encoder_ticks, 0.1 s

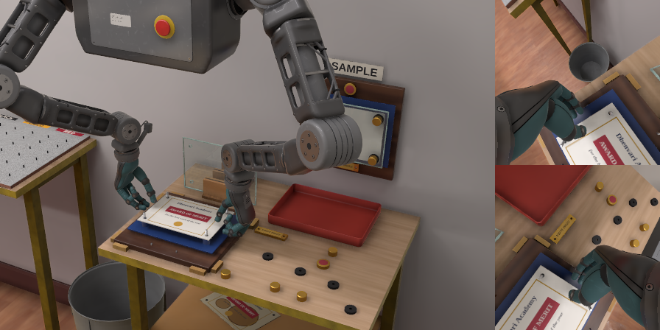R joints -35 37 -46 115 -1 -63 147, 81 -107 66, 0 67 -74, 0 -74 -67, 19, tips 15 30 124, 24 64 126, 6 64 125, -10 40 66. L joints -51 17 -22 116 -3 -62 118, 89 124 66, 0 -67 -75, 0 -75 67, 22, tips 15 -28 125, 24 -66 125, 6 -66 125, -10 -41 66. Torso joints 611. Base. Camera -1231 -764 1025, 80 36 -47, 42 -91 1
1651,2464,1526,3361,2032,1337,3716,19,15,30,124,24,64,126,6,64,125,-10,40,66,1471,2240,1796,3367,2013,1348,3390,22,15,-28,125,24,-66,125,6,-66,125,-10,-41,66,611,0,0,2048

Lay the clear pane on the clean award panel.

1661,2480,1516,3410,2008,1286,3681,16,14,30,124,24,63,126,6,63,125,-10,39,66,1450,2260,1812,3406,2036,1336,3382,70,15,1,125,24,-94,125,6,-92,125,-10,-40,65,611,0,0,2048
